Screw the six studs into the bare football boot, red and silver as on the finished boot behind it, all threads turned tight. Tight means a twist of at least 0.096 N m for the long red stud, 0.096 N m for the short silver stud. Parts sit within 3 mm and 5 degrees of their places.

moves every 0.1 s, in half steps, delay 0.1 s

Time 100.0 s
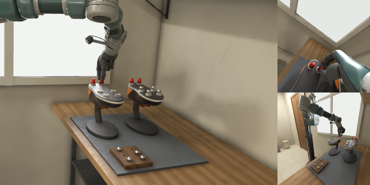C514 R469580612500600500463500593004t516537623i524555625m506556625r490543556l478542551e475502514

R498498500500492498500t500499500i500501500m501501500
R498496500500482500500t500498500i500501500m501502500
R496492501500466500500t500498500i500502500m501503500
R496492501500442500500t500497500i500502500m500503500
R496492501500422498500t500497500i500505500m500504500r500500501l500500501
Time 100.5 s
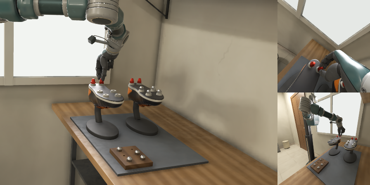C514 R469579611500600500451500587008t516535624i524557625m507558625r490543556l478542551e475504516

R496494501500404500500i500505500m500504500r500499502l501498503
R496494501500392500500t500498501r500498506l501497504
R496496501500388500500r500499504l500499503e491512603
R496498501500386498500l500499502
R496500499498386498500t499499500r500500502l500500502
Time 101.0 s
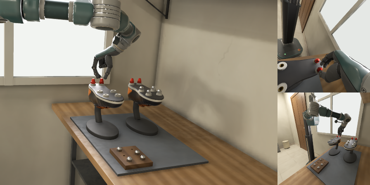C514 R469578612500600501402500519017t516531624i524563625m507563625r490541561l479540555e475510535

R498500498498386498500
R500500498499386496500r500500502l500500502
R500498500499386496500r500500502e473484570
R498498500499386496500l500500502e473462560
R498498500499386496500r500500502
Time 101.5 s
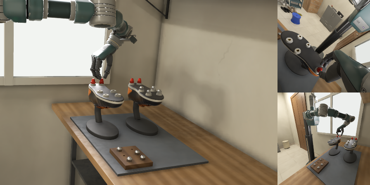C514 R469578612499600501433500426018t515530624i524563625m507563625r490541563l478539557e470509556

R498498498500388498500
R500500498498388498500r500499501l501500501e492472510
R500498500500388498500r500499501
R498498500500386498500
R496498499500386498500
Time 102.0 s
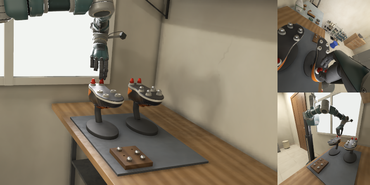C514 R469578612500600501528501404018t515530624i524563625m507563625r490540566l479539559e467499561

R496498499500388500500
R496500501498388500500
R498500500500388498500
R496498501500388498500
R496498499500388500500
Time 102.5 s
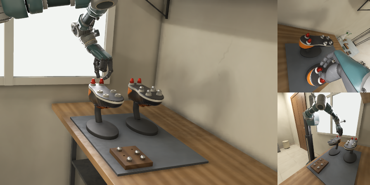C514 R469578612500600500597500474018t515530624i524563625m507563625r490540566l479539559e470492549

R496500499500388500500e522514392
R498502498500388500500e520536382
R500504500502388500500
R500504500502390500500
R498504500502402500500e498510435
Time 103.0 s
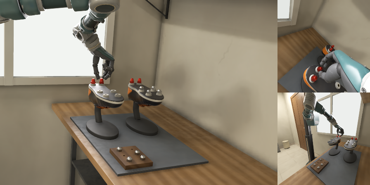C514 R469578611500600499565501576018t515530624i524563625m507563625r490540566l479539559e474495519

R500504502502418502500e498510460
R502506502502440502500
R502502502502460500500e500508490
R498500500500478500500
R498500498500492500500
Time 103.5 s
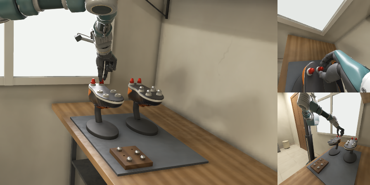C514 R469580612500600500514500599018t515530624i524563625m507563625r490540566l479539559e474496514

hold
hold
Rt500502500i500499500m499497500
Rt500505500i500496500m499495500
Rm500495500
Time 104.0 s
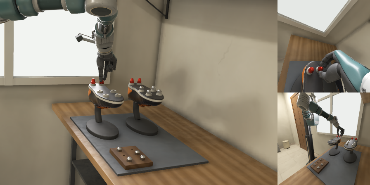C514 R469580611500600500510500599016t515531624i524562625m506562625r490540566l479539559e474497513

Rt500505500i500496500m500495500
R496500501500502500500t500505500i500496500m500495500
Ri500496500m500494500
R496500501500506500500t500499499i500495500m500499499
R496500499500510500500m500500499
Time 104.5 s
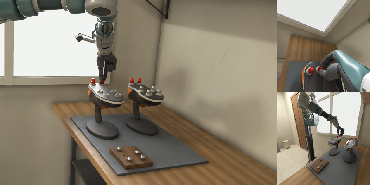C514 R470580612500600500512500599006t515535625i524557626m506556627r490540566l479539559e474497513

R496500499500520500500t501508498i499499499m500496498
R496500499498532500500t501513497i498498498m500494498r500500497l500500497
R494500499498554500500i498497498m500493497
R494502499500574500500i499495498m499492496r500500497
R496502501500592500500t502512496i499494498m499491496r500500497l501501498
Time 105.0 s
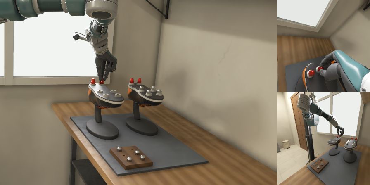C514 R469580611500600499542501591005t514537624i523556625m507557626r490540563l479539557e475499514

R496502501498604500500t503513496m499489495l501501498e506510572
R496502501498610500500r500500497l501501498
R496502501500610500500r500500497l500500498
R496502501500610500500t502514495l500500498e490512598
R496502501498610500500r500501497l500500498
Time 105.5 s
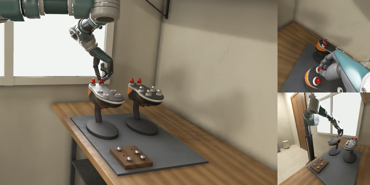C514 R469580611500600501598500519004t514537625i524555625m507556626r491540559l479540554e475503532

R496502501498610500500
R496504499498610502500e477502582
R496504499498610502500t503515495i499497499r499501499l500501499e471478581
R496502499498612500500e469474573
R496502499498612500500e474484554
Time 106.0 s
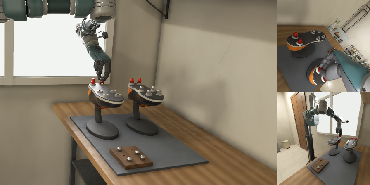C514 R469580612500600500570500429004t514536624i523555625m507556626r490541557l479541552e470503554

R498502498500612502500r500502499e482500536
R498502498502610502500
R498502498502610502500
R498502498500612502500
R496502499500612502500
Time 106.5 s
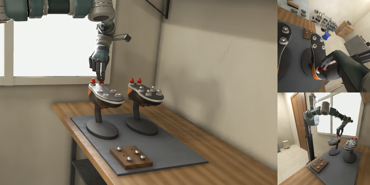C514 R469580612500600500479500402004t514536624i523555625m507556626r490543556l478542551e467504562

R496502499500612502500
R496502499502610502500
R495502497502610500500
R495504497502612500500
R498504498502612502500t504516495i500498499
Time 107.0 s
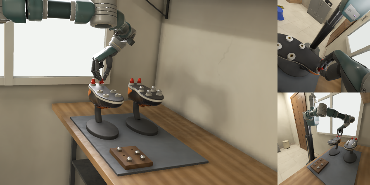C514 R469580612501600500407501464004t513536624i523554625m507556626r490543556l478542551e472509551

R498502498502612502500
R498502498500612502500
R497502496500608502500e508484403
R495502497502596500500
R495502497502580500500
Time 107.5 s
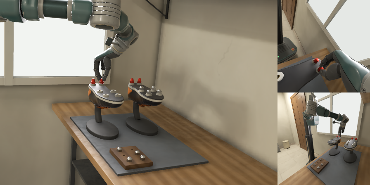C514 R469580612500600499418500558004t513537624i524555625m507557626r490543556l478542551e476508527

R496502499502558500500
R496502499500538500500
R496502499500520500500
hold
Ri499498500m499487494
